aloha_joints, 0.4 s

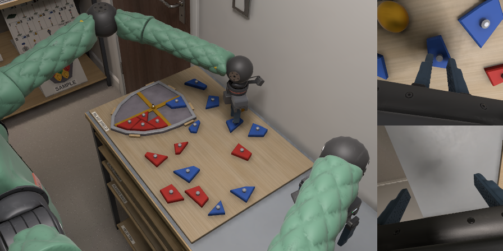R joints -7 114 14 108 114 -87 22, 622 -582 272, 0 0 -100, 0 100 0, 110. L joints 99 19 -102 84 -81 81 38, 852 -43 55, 0 0 -100, -43 -90 0, 25. Torso joints 516. Base. Camera 83 -834 1084, 42 58 -70, 81 -59 -1
[1.723, 0.336, -1.784, 1.468, -1.417, 1.420, 0.663, 0.22, -0.123, 1.996, 0.236, 1.884, 1.994, -1.525, 0.382, 1.00, 0.516, 0.000, 0.000, 0.000]

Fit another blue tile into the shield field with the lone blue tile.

[1.709, 0.335, -1.791, 1.468, -1.428, 1.408, 0.664, 0.00, -0.122, 1.996, 0.236, 1.885, 1.994, -1.525, 0.382, 1.00, 0.516, 0.000, 0.000, 0.000]
